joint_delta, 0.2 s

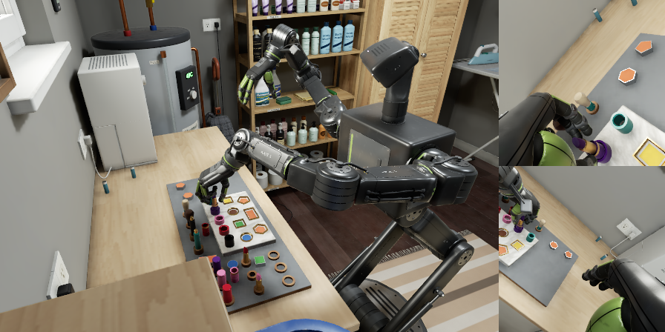R joints 52 108 4 120 114 -97 29, 289 -381 294, 0 -1 -100, 100 0 0, 96, tips 15 -12 123, 21 106 124, 4 106 125, -13 107 122, -28 104 102. L joints 100 -5 -92 73 67 -69 61, 550 -167 81, 1 -1 -100, -92 39 -2, 23, tips 14 -28 124, 24 -66 125, 6 -66 125, -10 -40 63, -21 -39 57. Torso joints 342. Camera 786 659 674, -34 -80 -49, -91 41 -3

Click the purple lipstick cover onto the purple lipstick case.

R501500499500500499500500 L505501505501504495497499t500500500i500500500m500499500r500500502l500500502
